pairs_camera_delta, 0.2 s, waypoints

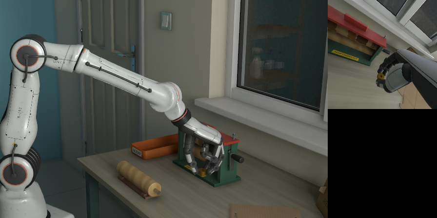R 124 194 1624, -1 96 28, 96 -7 26, 19, tips 22 45 176, 33 85 178, 9 87 178, -14 61 80, -31 59 72. Base. Camera 1485, 1 -96 -27

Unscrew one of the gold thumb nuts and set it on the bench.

position x=-17 y=+43 z=-6 rotation rx=-0.5 ry=+5.6 rz=+2.1 grip=-15 thumb thumb_x=+1 thumb_y=+16 thumb_z=-4 index index_x=-1 index_y=-8 index_z=-3 middle middle_x=+0 middle_y=-7 middle_z=-3 ring ring_x=+0 ring_y=+0 ring_z=+0 little little_x=+1 little_y=-1 little_z=+0 | base forward=+0 left=+0 turn_left=+0.0
